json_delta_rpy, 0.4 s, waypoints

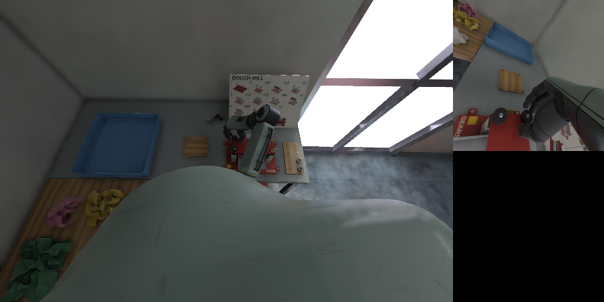R 508 -217 946, 1 0 -100, 78 63 0, 34, tips 19 29 149, 30 83 150, 8 82 150, -13 48 80. Base. Camera 89 -21 1699, 43 -16 -89, -34 -94 0

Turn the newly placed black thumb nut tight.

{"arm": {"position": {"x": 0.1, "y": -0.2, "z": -0.1}, "grip": 0.07, "thumb": {"thumb_x": 0.5, "thumb_y": 9.9, "thumb_z": -1.4}, "index": {"index_x": -0.3, "index_y": -12.2, "index_z": -0.7}, "middle": {"middle_x": 0.1, "middle_y": -10.1, "middle_z": -1.0}, "ring": {"ring_x": 0.0, "ring_y": 0.0, "ring_z": 0.1}}, "base": {"forward": 0.1, "left": 0.0, "turn_left": 0.0}}
